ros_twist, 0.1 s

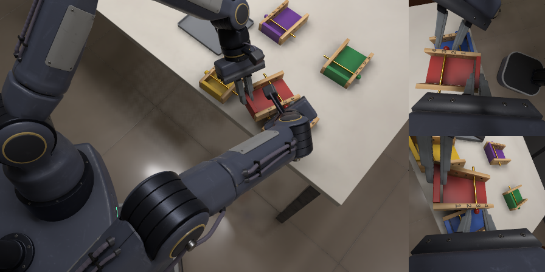R 622 260 880, 26 61 -75, 83 26 50, 26. L 525 310 883, 15 -49 -86, -95 -31 1, 9. Camera 380 -94 1639, 3 39 -92, 99 -15 -3

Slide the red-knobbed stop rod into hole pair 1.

right_twist: {linear: {x: 0.000, y: 0.000, z: 0.000}, angular: {x: 0.00, y: 0.00, z: 0.00}}
right_gripper: {position: 0.000}
left_twist: {linear: {x: 0.000, y: 0.000, z: 0.000}, angular: {x: 0.00, y: 0.00, z: 0.00}}
left_gripper: {position: 0.000}
